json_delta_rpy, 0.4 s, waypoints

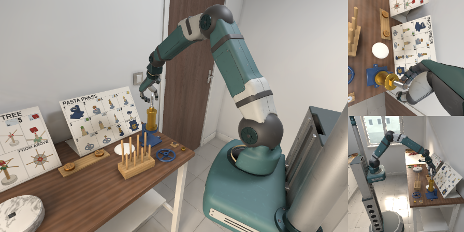R 604 -270 1142, -20 -43 -88, 90 28 -34, 31, tips 15 23 124, 24 69 125, 6 70 125. Base. Camera 78 519 1528, 39 -80 -45, -88 -47 8

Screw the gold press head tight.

{"arm": {"position": {"x": 0.9, "y": 0.5, "z": 1.7}, "rotation": {"roll": -0.9, "pitch": 17.2, "yaw": 39.7}, "grip": 0.34, "thumb": {"thumb_x": 0.0, "thumb_y": -0.7, "thumb_z": 0.4}, "index": {"index_x": 0.0, "index_y": 2.0, "index_z": 0.0}, "middle": {"middle_x": 0.0, "middle_y": 0.8, "middle_z": 0.5}}}
